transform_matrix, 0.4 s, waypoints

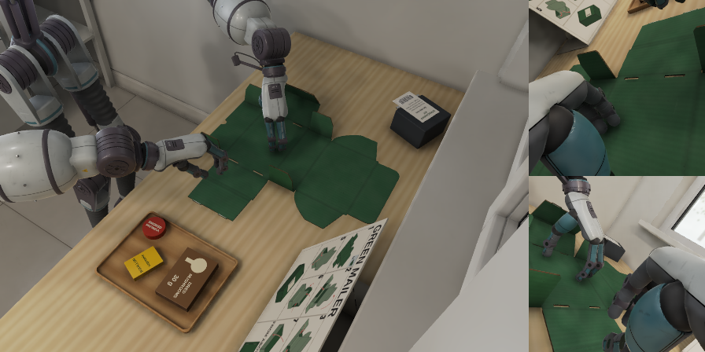R 561 -135 80, 33 28 -90, 68 60 44, 20, tips 21 38 153, 30 78 155, 6 78 154. L 636 98 22, 3 1 -100, -56 83 -1, 83, tips 21 -5 153, 30 -108 154, 6 -108 154. Base. Camera 945 -738 928, -23 59 -78, 92 39 2
right matrix: -0.660 0.675 0.330 0.561 0.752 0.596 0.284 -0.135 -0.005 0.435 -0.900 0.080; gripper: 0.020; thumb: 0.021 0.038 0.153; index: 0.030 0.078 0.155; middle: 0.006 0.078 0.154
left matrix: -0.829 -0.559 0.031 0.636 -0.559 0.829 0.014 0.098 -0.034 -0.006 -0.999 0.022; gripper: 0.083; thumb: 0.021 -0.005 0.153; index: 0.030 -0.108 0.154; middle: 0.006 -0.108 0.154
base: 0.000 0.000 0.000

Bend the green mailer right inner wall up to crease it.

right matrix: -0.659 0.677 0.327 0.600 0.752 0.595 0.282 -0.207 -0.003 0.432 -0.902 0.041; index: 0.030 0.079 0.155; middle: 0.006 0.078 0.155
left matrix: -0.828 -0.559 0.031 0.634 -0.559 0.829 0.015 0.101 -0.034 -0.005 -0.999 -0.003; gripper: 0.080; thumb: 0.022 -0.009 0.153; middle: 0.005 -0.108 0.155
